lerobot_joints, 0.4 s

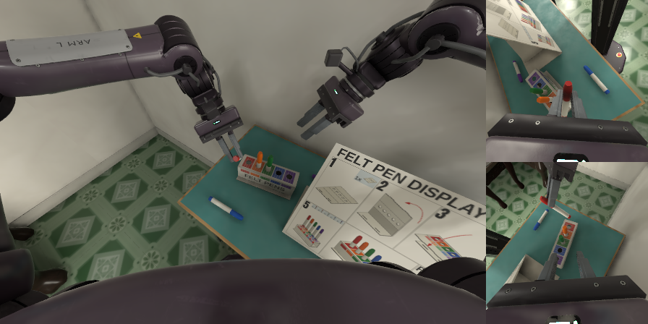R joints 136 64 -119 112 -65 43 61, 448 -186 230, 2 54 -84, 100 -4 0, 38. L joints 113 27 -104 95 -67 50 -2, 414 1 172, -41 -38 -83, -24 92 -30, 16. Torso joints 583. Base. Camera 128 -5 534, 58 -3 -81, -6 -100 0
{"right_j1.pos": 136.3, "right_j2.pos": 64.0, "right_j3.pos": -119.0, "right_j4.pos": 112.1, "right_j5.pos": -65.5, "right_j6.pos": 42.5, "right_j7.pos": 61.0, "right_grip.pos": 34, "left_j1.pos": 112.5, "left_j2.pos": 26.7, "left_j3.pos": -104.4, "left_j4.pos": 95.3, "left_j5.pos": -66.7, "left_j6.pos": 50.3, "left_j7.pos": -2.5, "left_grip.pos": 14, "t1.pos": 583.0, "forward.pos": 0.0, "left.pos": 0.0, "turn_left.pos": 0.0}

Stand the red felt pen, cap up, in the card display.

{"right_j1.pos": 136.3, "right_j2.pos": 64.0, "right_j3.pos": -119.0, "right_j4.pos": 112.2, "right_j5.pos": -65.5, "right_j6.pos": 42.5, "right_j7.pos": 61.0, "right_grip.pos": 34, "left_j1.pos": 107.3, "left_j2.pos": 22.4, "left_j3.pos": -102.8, "left_j4.pos": 83.1, "left_j5.pos": -68.6, "left_j6.pos": 60.2, "left_j7.pos": 4.3, "left_grip.pos": 0, "t1.pos": 583.0, "forward.pos": 0.1, "left.pos": -0.1, "turn_left.pos": 0.0}
